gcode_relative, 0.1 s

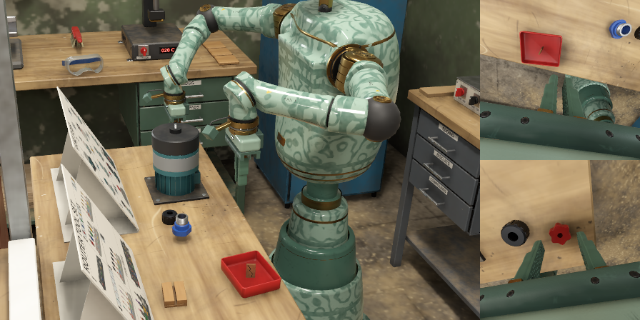R 408 -275 53, -1 0 -100, 0 -100 0, 51. L 392 385 241, 0 0 -100, 3 -100 0, 10. Base. Camera 822 1706 979, -27 -85 -45, -96 29 4

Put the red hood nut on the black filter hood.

T1 G91 G1 X-0.1 Y-0.5 Z-3.8
T2 G91 G1 X0.0 Y0.0 Z0.0 A0.0 B0.0 C0.0 S9.8
